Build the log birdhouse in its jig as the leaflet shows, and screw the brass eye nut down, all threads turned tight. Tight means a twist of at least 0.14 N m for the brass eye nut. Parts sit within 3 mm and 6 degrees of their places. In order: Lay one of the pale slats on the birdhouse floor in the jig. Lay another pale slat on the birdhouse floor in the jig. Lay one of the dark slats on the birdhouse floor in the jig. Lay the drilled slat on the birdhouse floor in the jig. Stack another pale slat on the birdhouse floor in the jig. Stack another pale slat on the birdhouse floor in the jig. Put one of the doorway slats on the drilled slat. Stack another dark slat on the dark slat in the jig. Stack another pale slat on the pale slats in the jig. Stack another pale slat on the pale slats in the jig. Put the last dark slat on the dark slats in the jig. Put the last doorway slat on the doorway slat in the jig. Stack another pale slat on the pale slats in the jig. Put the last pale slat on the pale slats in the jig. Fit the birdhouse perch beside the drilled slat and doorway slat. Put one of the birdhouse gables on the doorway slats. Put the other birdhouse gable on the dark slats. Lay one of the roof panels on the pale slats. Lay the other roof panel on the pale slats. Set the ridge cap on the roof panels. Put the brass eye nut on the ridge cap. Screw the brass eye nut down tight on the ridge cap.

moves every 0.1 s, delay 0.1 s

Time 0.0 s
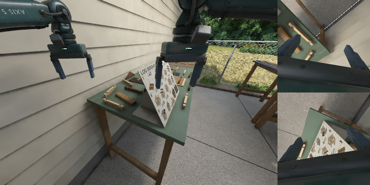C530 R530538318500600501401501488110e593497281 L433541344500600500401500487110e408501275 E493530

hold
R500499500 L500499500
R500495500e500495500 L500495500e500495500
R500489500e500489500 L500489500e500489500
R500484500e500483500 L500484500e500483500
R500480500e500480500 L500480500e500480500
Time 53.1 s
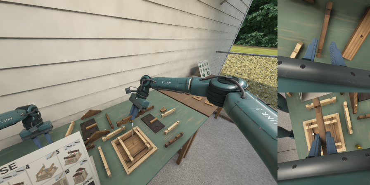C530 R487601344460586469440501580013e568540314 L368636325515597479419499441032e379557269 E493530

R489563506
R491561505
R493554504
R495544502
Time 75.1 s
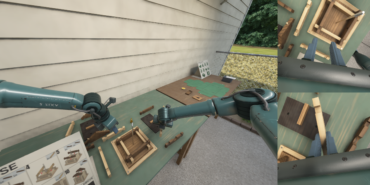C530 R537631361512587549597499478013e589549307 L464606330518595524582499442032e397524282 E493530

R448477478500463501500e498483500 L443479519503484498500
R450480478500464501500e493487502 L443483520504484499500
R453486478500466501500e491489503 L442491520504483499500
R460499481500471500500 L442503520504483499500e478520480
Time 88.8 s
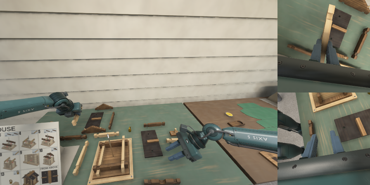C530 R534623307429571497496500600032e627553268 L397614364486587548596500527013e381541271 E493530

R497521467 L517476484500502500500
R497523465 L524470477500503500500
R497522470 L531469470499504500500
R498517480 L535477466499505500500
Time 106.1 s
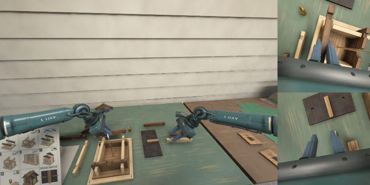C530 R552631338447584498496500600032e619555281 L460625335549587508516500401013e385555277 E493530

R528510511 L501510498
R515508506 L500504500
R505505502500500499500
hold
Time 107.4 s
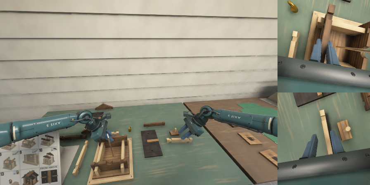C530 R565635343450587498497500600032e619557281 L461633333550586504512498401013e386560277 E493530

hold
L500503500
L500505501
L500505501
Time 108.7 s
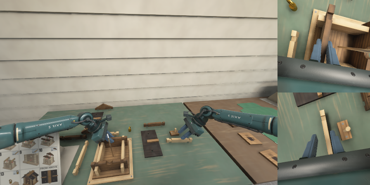C530 R565635343450587498497500600032e619557281 L461636333550586504511499401013e387561278 E493530

hold
hold
hold
L500500500500500500519
hold
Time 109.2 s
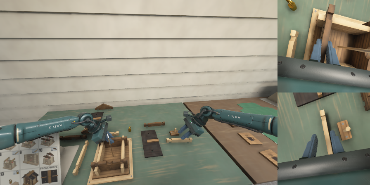C530 R565635343450587498497500600032e619557281 L461636333550586504511498401013e387561278 E493530

hold
hold
hold
hold
R501502500 L500499500
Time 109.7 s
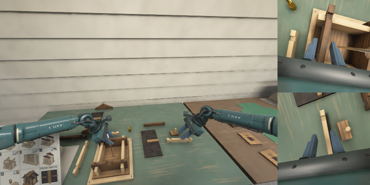C530 R565635343450587498497500600032e619557281 L461636333550586504511498401032e387561278 E493530

R502505501 L500496500
R502512502 L500491500
R503519503 L500486500
R503524502 L500483500
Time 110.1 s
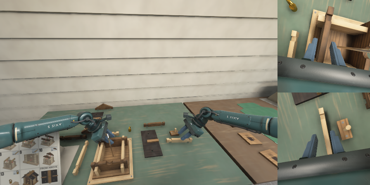C530 R566640343450587498497500600032e618559282 L461633333550586504511499401032e386560277 E493530

R502525501 L500481500
R501521500 L500484500e498490499
R500515500 L500489500e499492500
R500508501 L500495500e500494501
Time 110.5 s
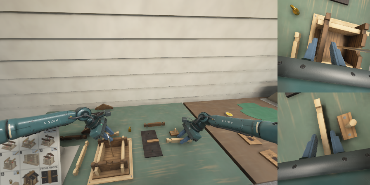C530 R567649344450586498497500600032e616563284 L461627333550586505511499401032e385558277 E493530

R500504500 Le500499500
hold
hold
L500500500
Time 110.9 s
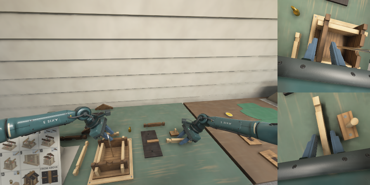C530 R567651344450587498497500600032e615564285 L461627333550586504511498401032e385557277 E493530

R500500500500500500468
hold
hold
hold
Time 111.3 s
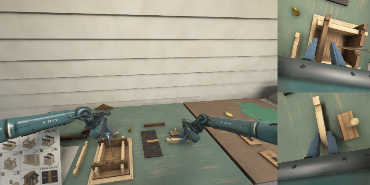C530 R567651344450586498497500600014e615564285 L461627333550586504511498401032e385556277 E493530

hold
hold
R500498500 L499497499500499500500
R500495500 L498491498500497500500
R496490499500498500500 L493483496500492500500
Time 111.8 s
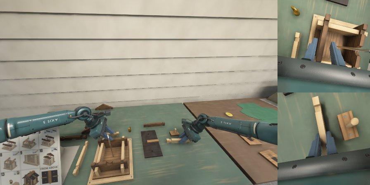C530 R567650344450587498497500600013e615563285 L461626332550586505512498401032e384556276 E493530

R488485497500494500500 L487478492500485500500
R477481494500488500500 L479480487500478500500
R465480491500482500500 L472486483500471500500
R454480488500477500500e485494519 L467492480500465500500
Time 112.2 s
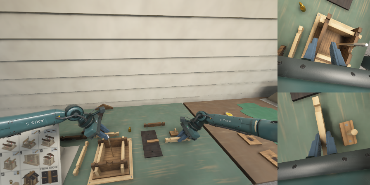C530 R562645343450587494488500599013e615561286 L455619329548587515532499405032e378551269 E493530

R446481485500473500500e478494525 L466497479500463499500
R443483484499470500500e469496531 L465499478500462499500
R442483484499469501500 L463500477500462500500
R442483484499469501500 L462500477500461500500
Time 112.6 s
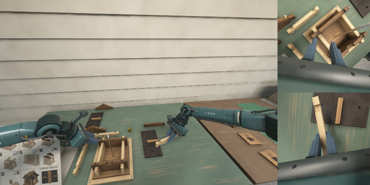C530 R537636336458587473447501585013e602559299 L439616319532586539579498439032e367549246 E493530

R442483484500470500500 L463500477500461500500
R443483485500470500500 L463501476500462500500
R443484486500470501500e443495525 L462501475500462500500
R443484486500470501500 L462504474500461500500
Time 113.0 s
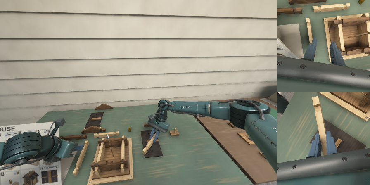C530 R516629330472587459418501558013e587558308 L426616310510586550599499483032e365550235 E493530

R443484486501470500500 L462507473500461500500
R446488487501471500500 L462511472500462500500
R449493488500473500500 L463513472499462500500
R458500489500477500500 L464515471499462500500
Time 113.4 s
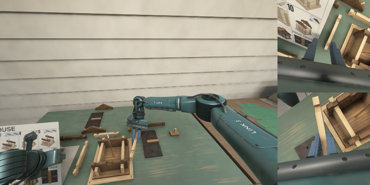C530 R492623324492587451401501517013e559557315 L410619299482586547592499539032e364551226 E493530

R468505492500483501500 L464515471500462500500
R480508495500489501500 L464515469500462500500
R490508498 L465515469500462500500
R497506500501498500500 L466515470500462500500
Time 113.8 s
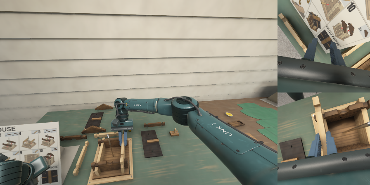C530 R478625321505586450400501490013e539560313 L394625286460587529558499582032e364552222 E493530

L467515470499462500500
R500501500 L470515472499466500500
L476515477500473500500
L484514484500481500500
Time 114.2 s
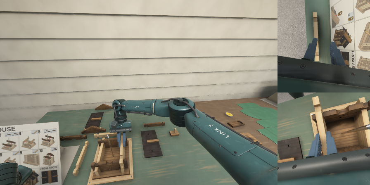C530 R477626321506587451401501488013e537560312 L380632274451587504508500600032e364552219 E493530

L492510492500490500500
L497506497500496500500
hold
hold
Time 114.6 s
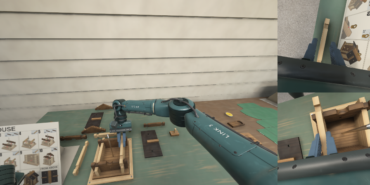C530 R477626321506587451401501488013e537560312 L376636269451587495489500599032e364552219 E493530

hold
R500502501
R500504502
R500505501
R500505500
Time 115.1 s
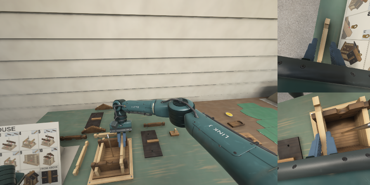C530 R477627321506587451401501488013e537561312 L376636269451587495489500599032e364552219 E493530

hold
hold
R499500500
hold
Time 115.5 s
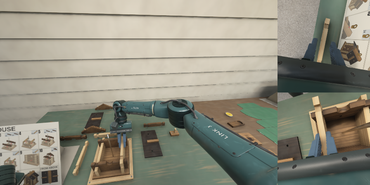C530 R477628321506587451401501488013e537562312 L376636269451587495489500599032e364552219 E493530

hold
R500503500
R500505500
R501505499
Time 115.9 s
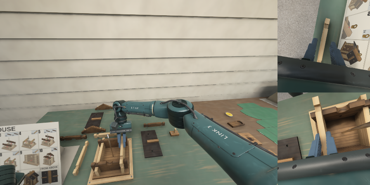C530 R477629321506587451401501488013e536562312 L376636269451587495489500599032e364552219 E493530

R501503499
hold
hold
R500501500499499500500
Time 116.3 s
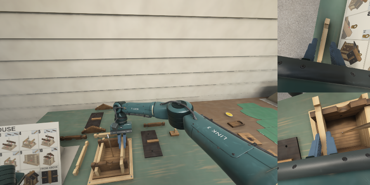C530 R477630321506587450401500489013e536563312 L376636269451587495489500599032e364552219 E493530

R500500501498499500500
hold
R500500501
R500501500501500500500
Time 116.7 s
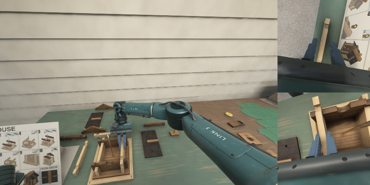C530 R477630321507586449401500488013e535563311 L376636269451587495489500599032e364552219 E493530

R500501500502500500500
R500501500
hold
hold
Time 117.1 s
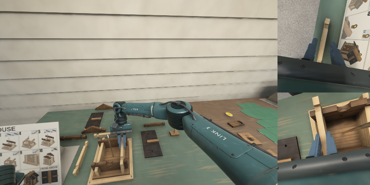C530 R477630321507587450401500488013e536563312 L376636269451587495489500599032e364552219 E493530

hold
R500501501
R500503501
R500503500
R500503500
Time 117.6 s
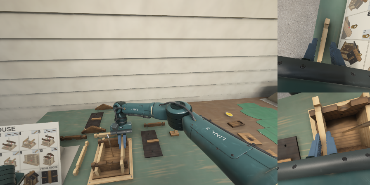C530 R477631322507586450401501488013e535563311 L376636269451587495489500599032e364552219 E493530

hold
hold
hold
R500501500500500500519
hold
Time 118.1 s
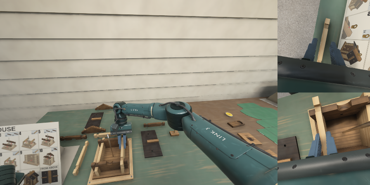C530 R477632322507587451401501488013e535564311 L376636269451587495489500599032e364552219 E493530

hold
hold
hold
hold
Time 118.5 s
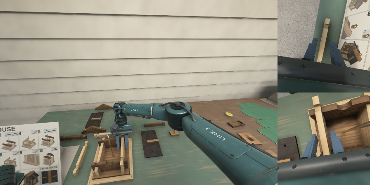C530 R477632322507587451401501488032e535564311 L376636269451587495489500599032e364552219 E493530

R500498500 L500503500
R500495500 L501507501
R500490500 L501514502
R500486500 L501522502
R500483501 L501526502
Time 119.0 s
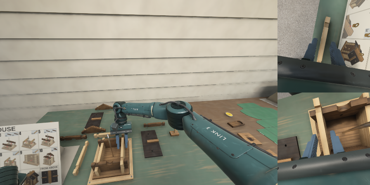C530 R477630321507587451401501488032e536563312 L376639270451587495489500599032e364553221 E493530

R500482500 L501527501
R500484500 L500522500500501500500
R500488500 L500516500
R500494500 L500509501
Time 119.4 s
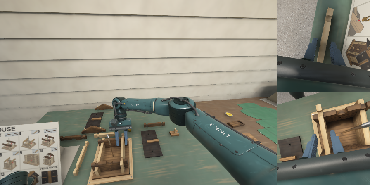C530 R477622322507587451401501488032e537558313 L376651270450587495490500599032e364557228 E493530

R500498500 L500503500
hold
hold
hold
L500500500500500500468
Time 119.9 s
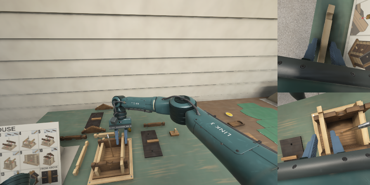C530 R477621321507587451401501488032e537558313 L376652270450587495490500599032e364557229 E493530

hold
hold
hold
hold
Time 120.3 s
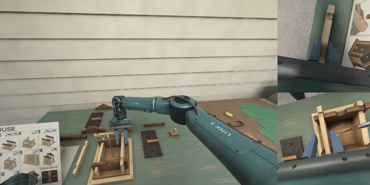C530 R477621322507587451401501488032e537558313 L376652270450587495490500599014e364557229 E493530

hold
R502499502500501500500 L500498500
R504498504500504500500 L500495500
R510497510501509500500 L503488502
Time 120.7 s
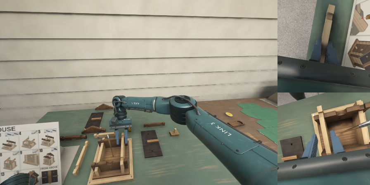C530 R478621322506587451401501489032e538558313 L376652270451587495490500599013e365557228 E493530

R516498517501514500500 L508479505
R525500525502521500500 L516469510
R532504532502528499500 L524462515
R538507539503533499500 L531458520
